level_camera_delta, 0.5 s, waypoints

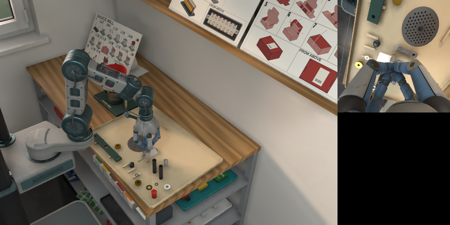R -87 1155 1203, 0 100 0, 96 0 28, 6, tips 0 -12 157, 12 0 157, 0 13 157, -13 0 157. Base. Camera 1263, 0 63 78, 100 -1 0

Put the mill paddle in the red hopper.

R455423557500475501494t500515492i479500486m500479487r521500487
